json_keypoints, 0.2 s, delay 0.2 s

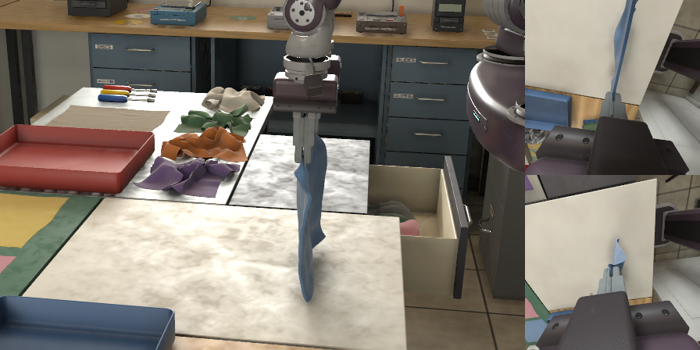R 416 -66 1035, -1 1 -100, -100 -1 1, 4. L 414 114 1044, 0 0 -100, -100 -1 0, 3. Base. Camera 329 1336 1456, 11 -93 -34, -99 -13 2
{"right": {"points": [417.3, -66.4, 1155.2, 427.8, -65.6, 1035.1, 403.8, -65.9, 1035.4]}, "left": {"points": [414.2, 115.0, 1163.8, 402.8, 114.3, 1043.8, 425.8, 114.6, 1043.9]}, "base": [0.0, 0.0, 0.000]}

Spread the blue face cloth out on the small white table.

{"right": {"points": [438.7, -67.2, 1129.1, 447.3, -66.8, 1009.0, 427.3, -67.0, 1009.2]}, "left": {"points": [436.5, 114.9, 1136.8, 426.9, 114.7, 1016.8, 446.9, 115.0, 1016.8]}}
